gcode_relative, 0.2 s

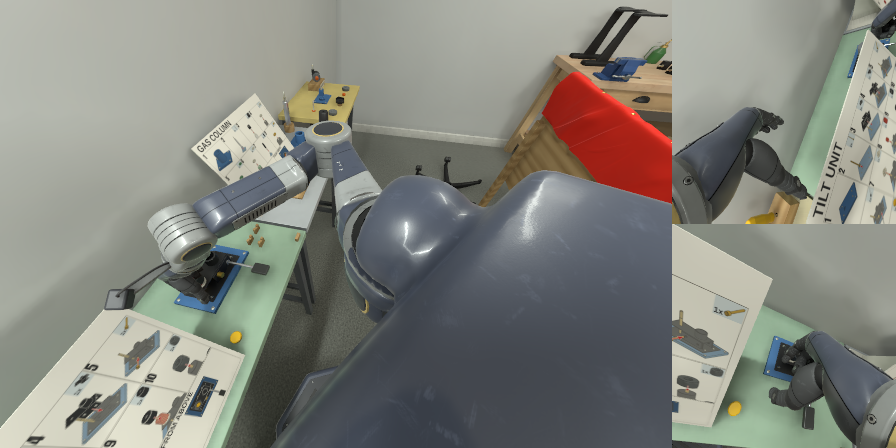R 442 -61 148, -16 9 -98, 98 16 -15, 29, tips 15 17 124, 15 77 125, 6 44 74, -10 41 65, -22 39 59. L 387 345 325, 0 0 -100, -94 35 0, 96, tips 15 12 123, 21 -106 124, 4 -106 125, -13 -107 122, -28 -104 102. Base. Head -57 50. Camera 74 -64 627, 34 -54 -77, -84 -54 0

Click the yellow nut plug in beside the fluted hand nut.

T1 G91 G1 X-27.1 Y2.9 Z-21.4 A2.4 B-1.8 C6.7 S23.4
T1 M100 (thumb) -0.5 -4.8 1.3
T1 M100 (index) -0.8 2.3 0.9
T1 M100 (middle) -0.5 0.0 1.7
T1 M100 (ring) 0.0 0.0 2.0
T1 M100 (little) 0.4 -0.5 1.0
